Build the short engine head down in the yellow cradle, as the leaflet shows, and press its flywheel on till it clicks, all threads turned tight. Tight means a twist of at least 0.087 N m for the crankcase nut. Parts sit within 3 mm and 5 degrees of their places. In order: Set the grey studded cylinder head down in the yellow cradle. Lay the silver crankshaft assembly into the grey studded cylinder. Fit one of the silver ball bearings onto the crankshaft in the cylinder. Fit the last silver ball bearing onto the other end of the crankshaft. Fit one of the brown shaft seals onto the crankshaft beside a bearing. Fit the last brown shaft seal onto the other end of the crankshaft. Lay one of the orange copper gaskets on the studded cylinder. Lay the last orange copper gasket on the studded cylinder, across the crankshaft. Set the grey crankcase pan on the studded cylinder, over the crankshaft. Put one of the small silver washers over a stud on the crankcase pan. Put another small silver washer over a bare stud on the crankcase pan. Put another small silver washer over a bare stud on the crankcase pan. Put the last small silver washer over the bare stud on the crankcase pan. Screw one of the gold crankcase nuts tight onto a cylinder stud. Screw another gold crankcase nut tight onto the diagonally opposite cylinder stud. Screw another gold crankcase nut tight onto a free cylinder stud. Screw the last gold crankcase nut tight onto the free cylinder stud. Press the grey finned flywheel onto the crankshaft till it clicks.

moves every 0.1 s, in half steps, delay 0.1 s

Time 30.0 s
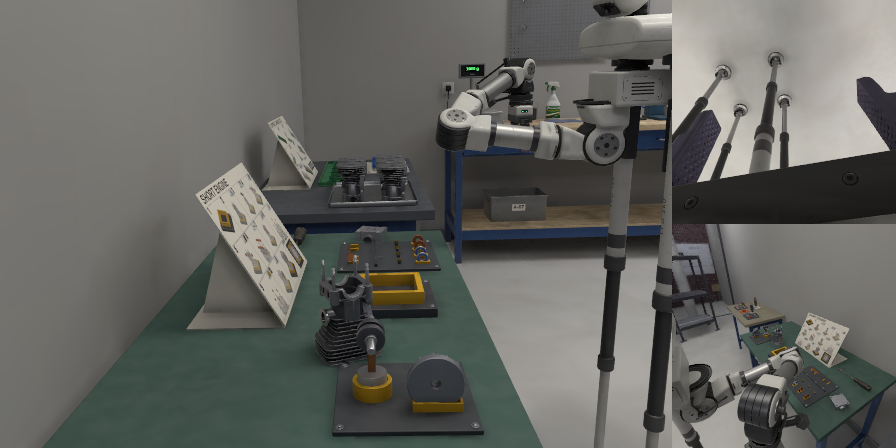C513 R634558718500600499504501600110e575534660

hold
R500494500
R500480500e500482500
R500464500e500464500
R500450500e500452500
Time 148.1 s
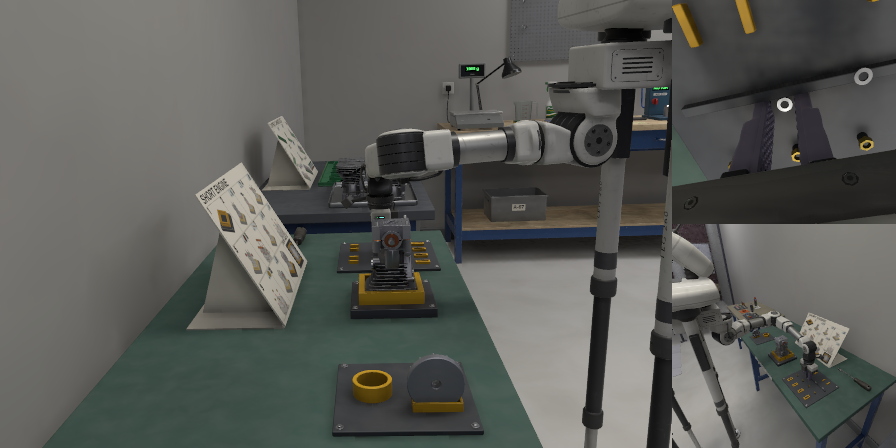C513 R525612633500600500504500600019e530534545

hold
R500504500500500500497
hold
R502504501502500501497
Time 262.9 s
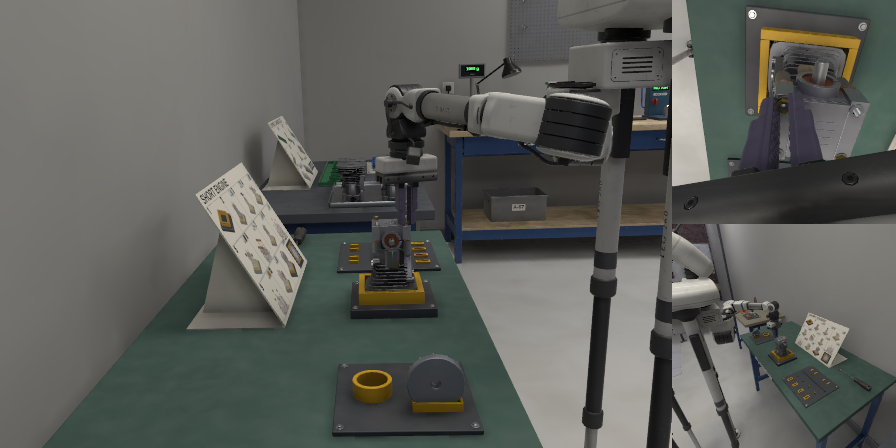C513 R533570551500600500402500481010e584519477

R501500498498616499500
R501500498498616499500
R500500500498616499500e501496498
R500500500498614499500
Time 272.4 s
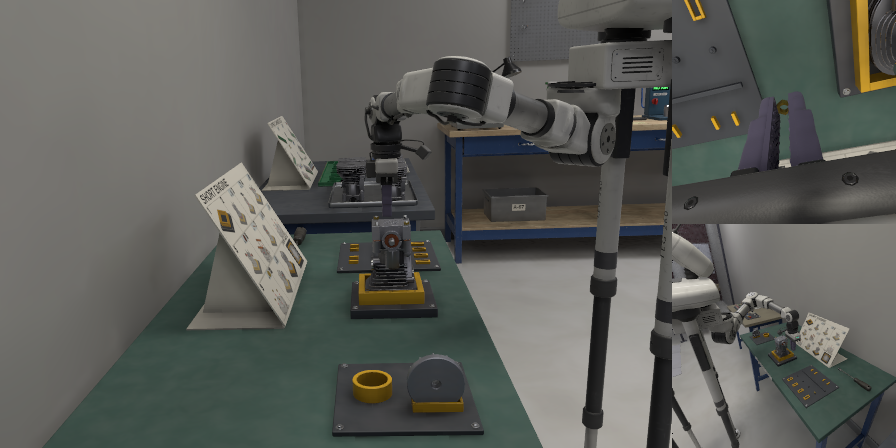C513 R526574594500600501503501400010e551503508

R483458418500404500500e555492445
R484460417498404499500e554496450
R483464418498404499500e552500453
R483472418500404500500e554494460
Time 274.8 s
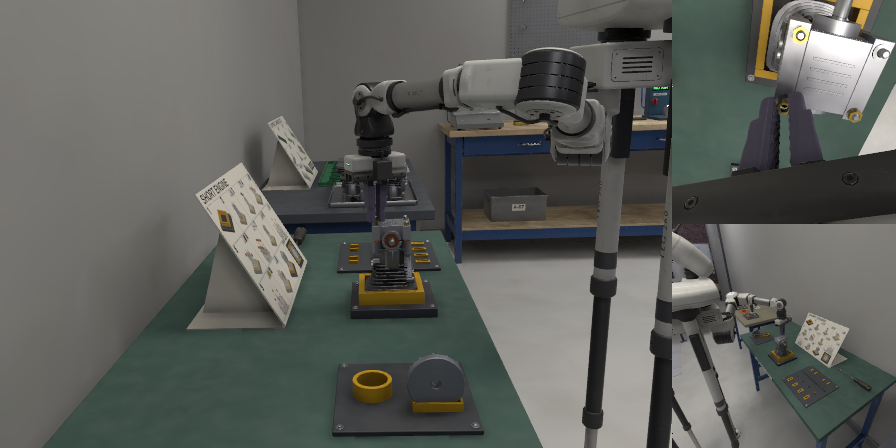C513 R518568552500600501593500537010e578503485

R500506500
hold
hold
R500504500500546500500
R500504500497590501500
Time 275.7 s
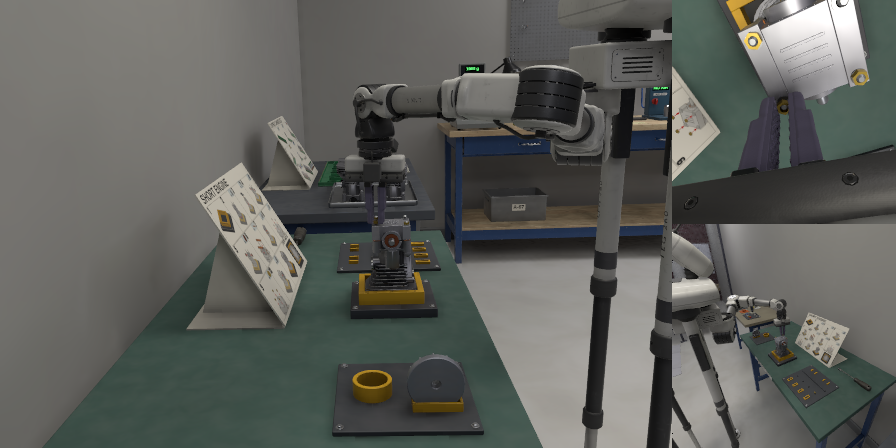C513 R518569552500600500595500469010e577509483

R500504500498620499500
R500504500500618500500
R500504500500618500500
R500504500499620502500e494534498
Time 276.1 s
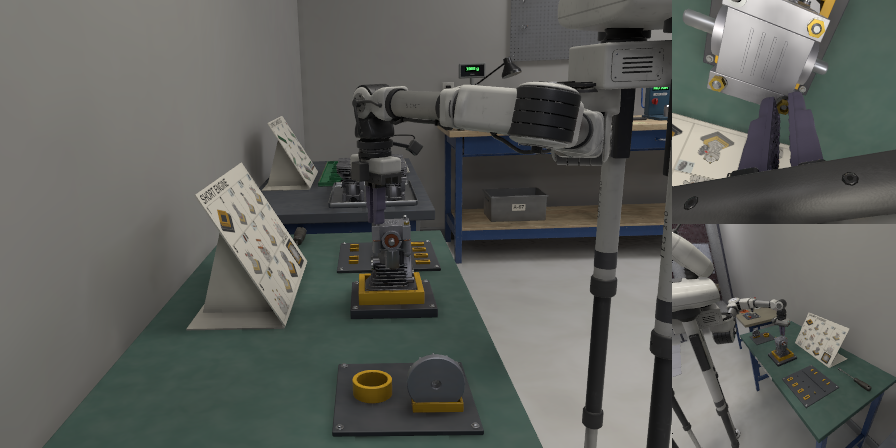C513 R518569552500600500532500405010e575516482

R500504500500620500500
R502504501500620500500
R502504501498618499500
R502504501497618501500
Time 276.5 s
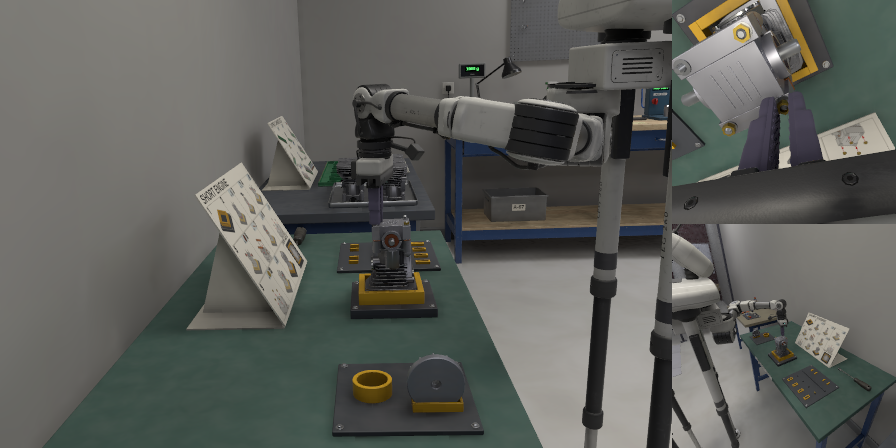C513 R518569552500600501461500408010e575520482

R502504501498620499500
R502504501500620500500
R502504501500620500500e499500502
R502504501498620499500e504488498
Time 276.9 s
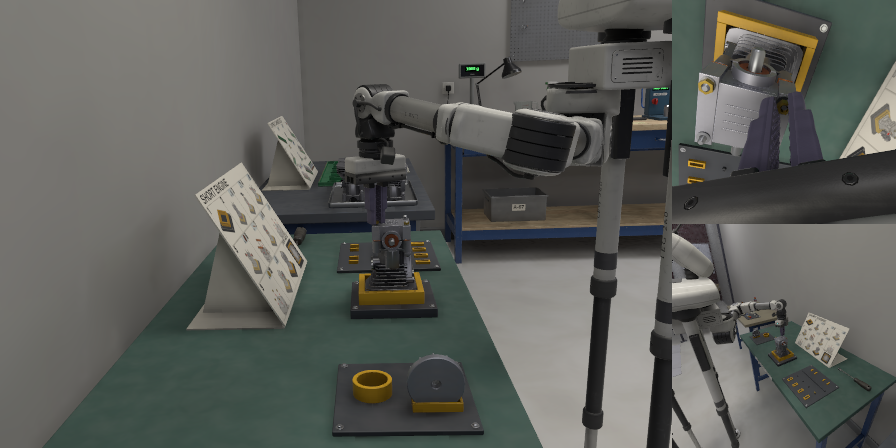C513 R518569552499600500403499475010e574524482

R502504501498620499500
R502504501498618499500
R502504501498618499500
R502504501498620499500e499496502
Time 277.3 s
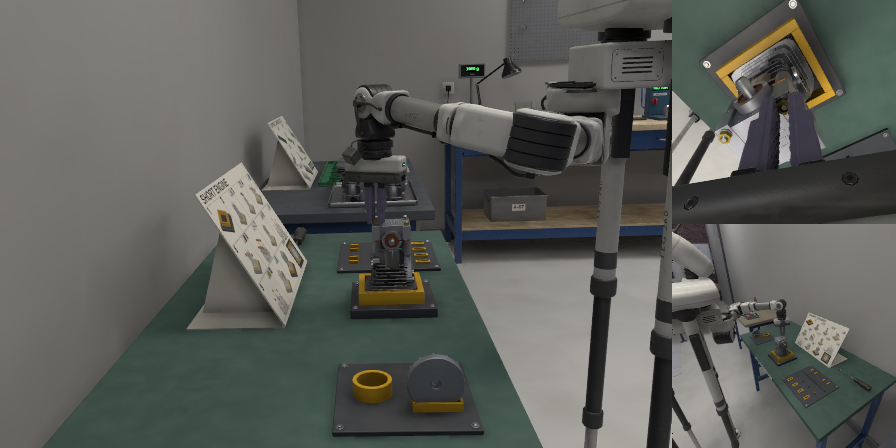C513 R518569552499600500416499554010e574524482

R502504501498620499500e503488499
R502504501498620499500
R502504501498620499500
R502504501498620499500
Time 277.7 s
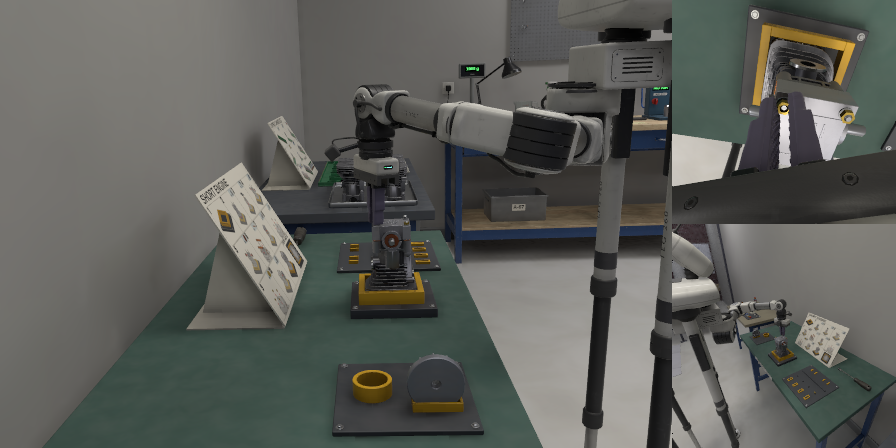C513 R518569552499600500473500596010e574523482

R502504501498620499500
R502504501498612499507
R500504500499572497500
R500504500501530498500
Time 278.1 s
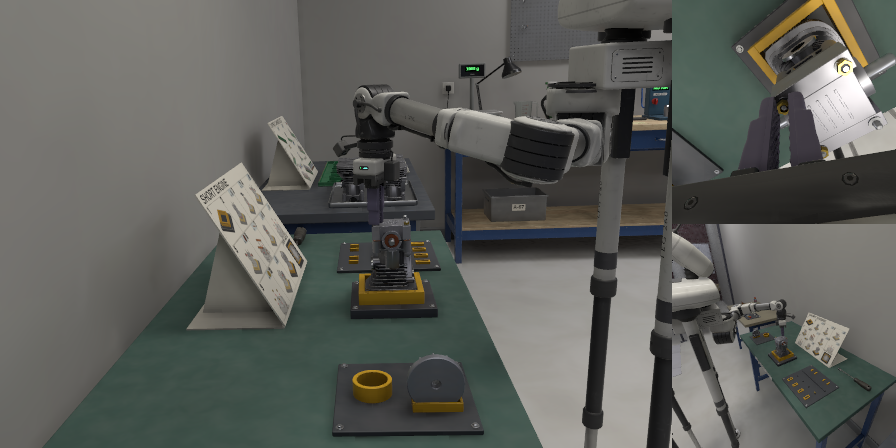C513 R518569552499600500551500586010e573527482

hold
R500504500500502500500
hold
R502500501500494500500
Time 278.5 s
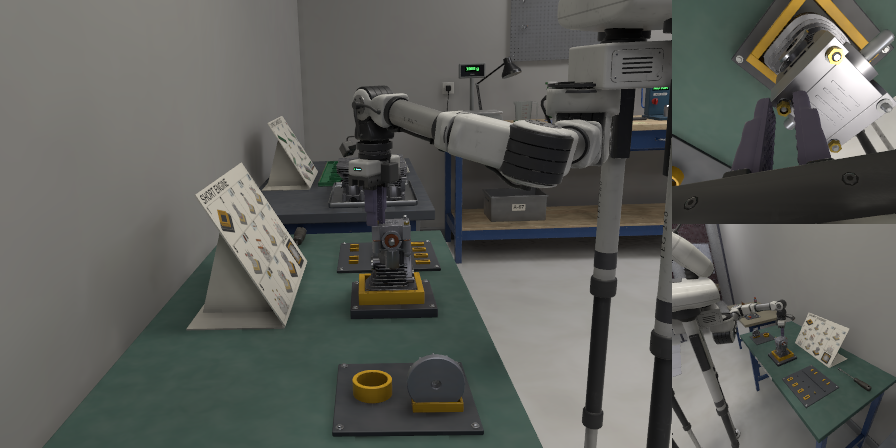C513 R518570552500600501562500578017e573528482

R500500500500456500500
R500500500500414500500
R500498500500390500500
R501500498500384500500
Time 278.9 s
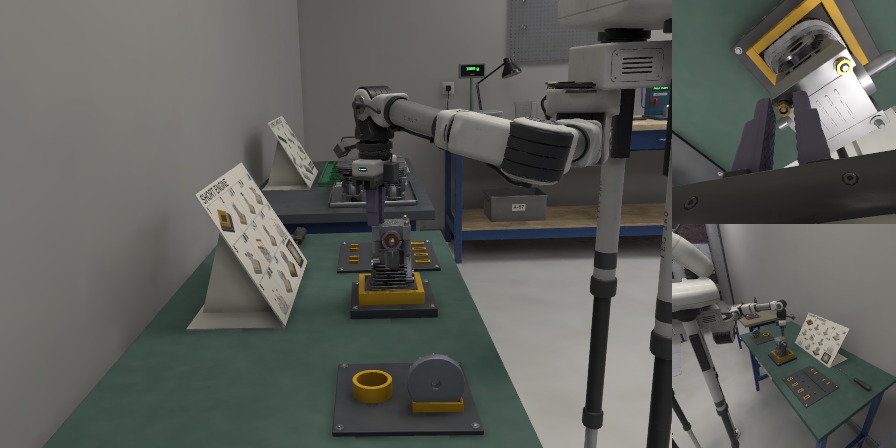C513 R518570552500600500537500593017e573526482

R500500500502384501500
R500500500502384501500
R500498500503386499500
R500500500503386499500
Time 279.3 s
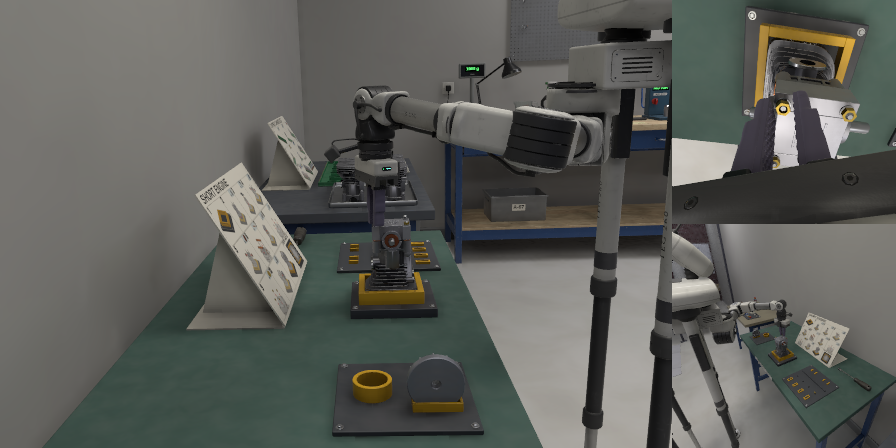C513 R518570552499600500459500591017e574522482

R500500500501386498500
R500500500500384500500
R500498500500384500500e504480501
R500500500502384501500
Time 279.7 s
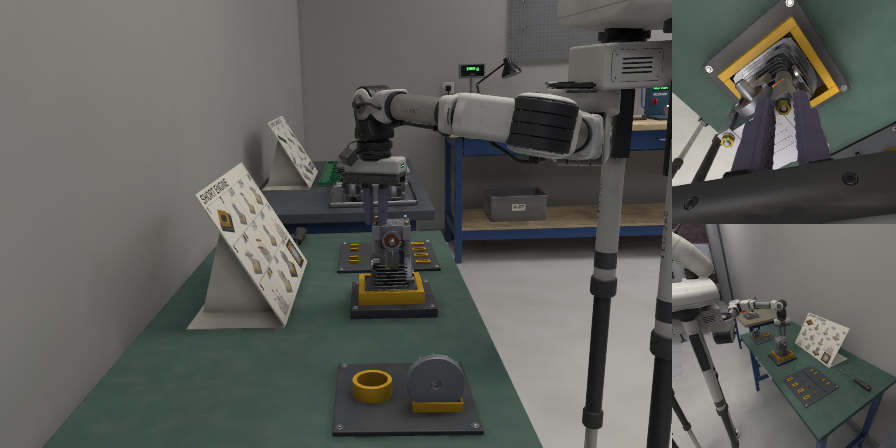C513 R518570552500600500406500533017e575517482

R500500500502386501500
R500500500502386501500
R500498500503386499500
R500500500503384499500
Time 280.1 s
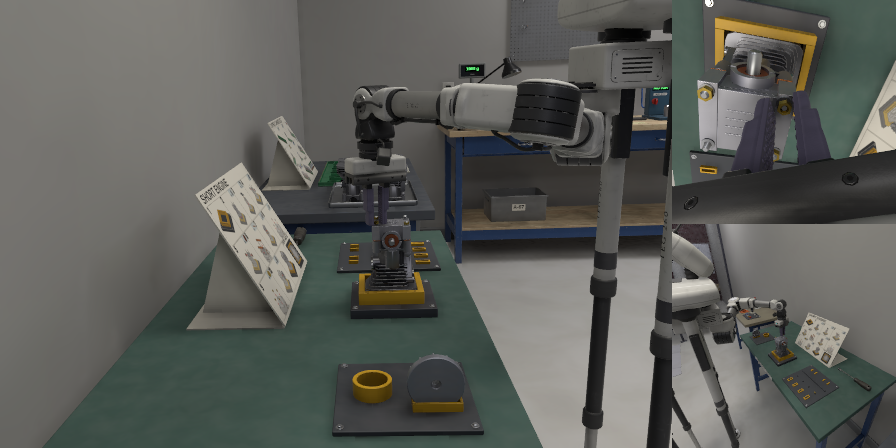C513 R518570552499600500411500455017e576512483

R500500500501384498500
R500500500500386500500
R500500500500386500500
R500500500502386501500
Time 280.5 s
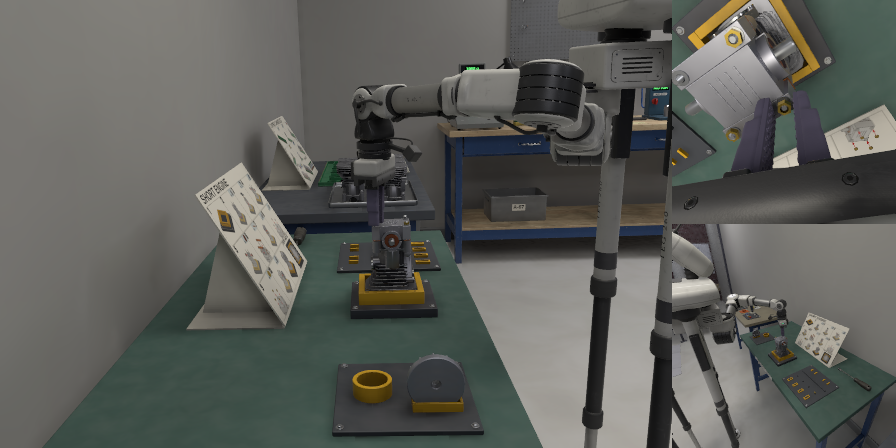C513 R518569552500600500471500404017e577506484

R500498500502384501500e499500502
R500500500500384500500
R500500500501384498500e500498500
R500500500502386501500e498508499
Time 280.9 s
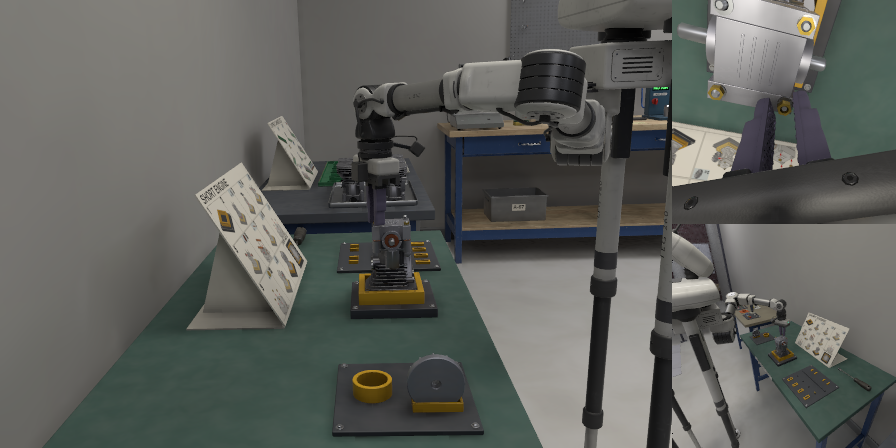C513 R518569552500600500549500413017e578503485

R500500500502386501500
R500500500500392500500
R500498500500428500500
hold
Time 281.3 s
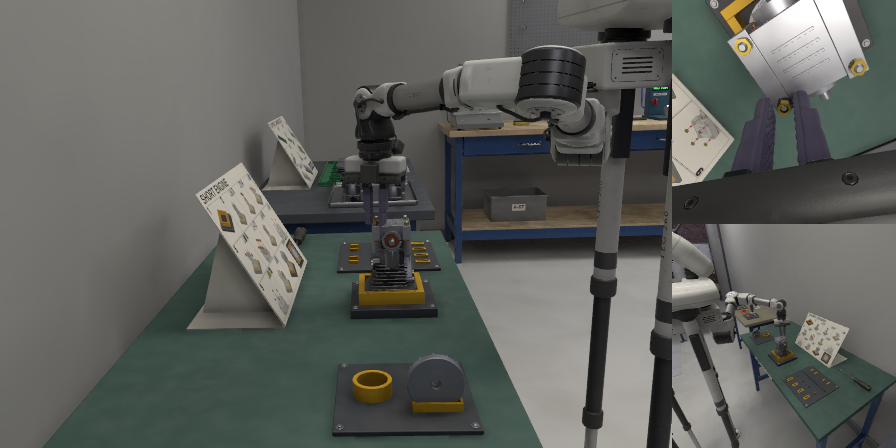C513 R518569552500600500596500473017e578501485

hold
hold
R500500500500500500496
hold
hold
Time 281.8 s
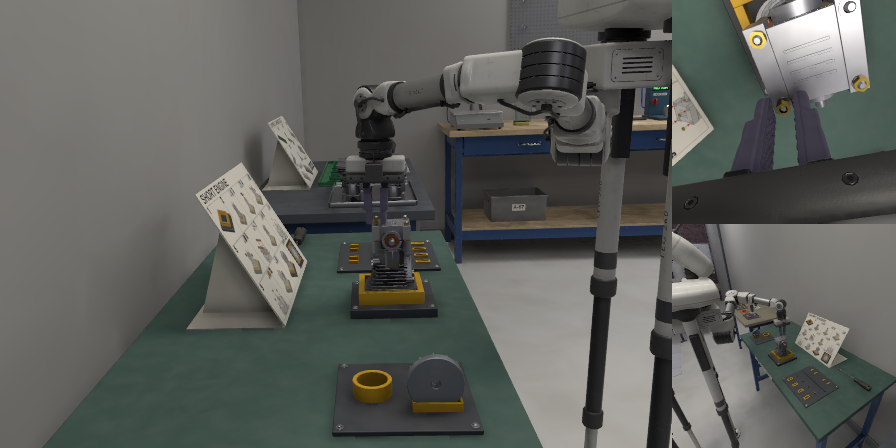C513 R518569552500600500599500486017e579500486

hold
hold
R500500500500500500497
hold
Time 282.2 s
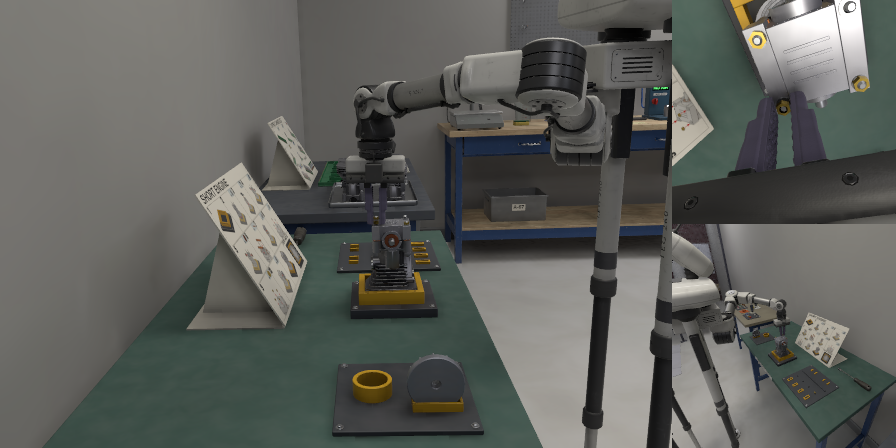C513 R518569552499600500599501486010e579500486

R500500500500500500497
hold
hold
R500500500500524500500
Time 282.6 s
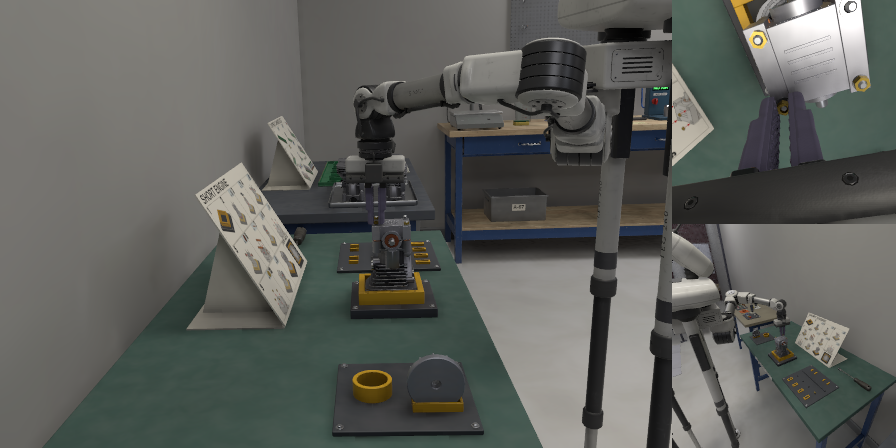C513 R518569552499600500599501486010e579500486

R500500500500568500500e494532491
R500500500500602500500
R500500500498612499500
R500500500498614499500
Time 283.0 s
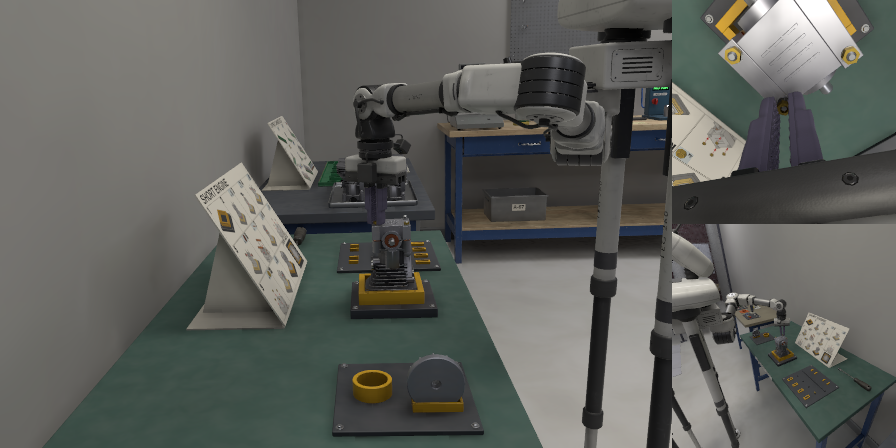C513 R518569552500600501580501440010e578504484

R500500500500614500500
R500500500500616500500
R500500500500616500500
R500502500499616502500
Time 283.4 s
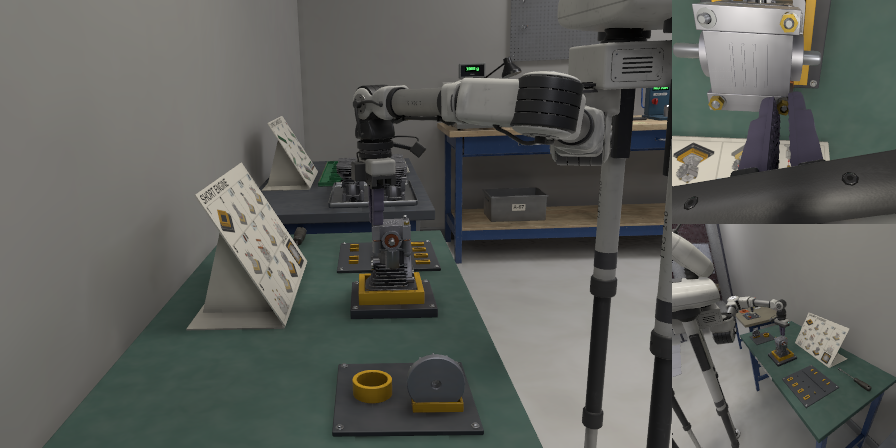C513 R518569552500600500513500401010e577510483

R499502502499614502500
R499502502500614500500e492534497
R499502502498614499500
R500502500498616499500
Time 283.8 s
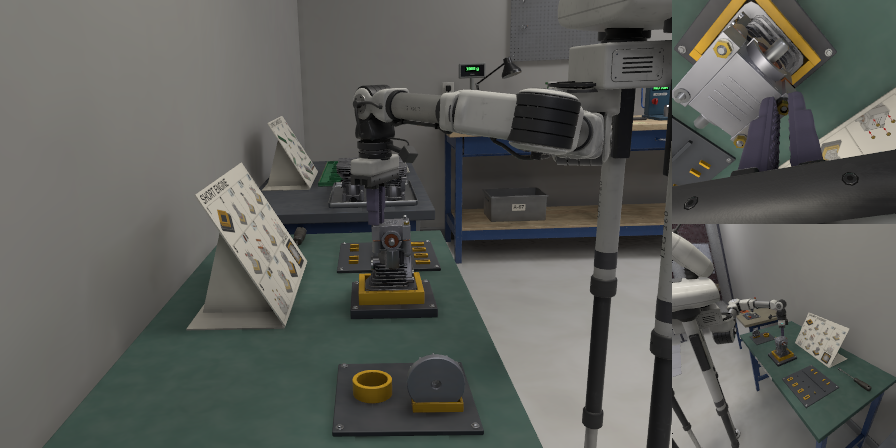C513 R518569552500600500430500429010e575518482

R500502500500616500500
R500502500500616500500
R502502501500614500500
R502502501498614499500
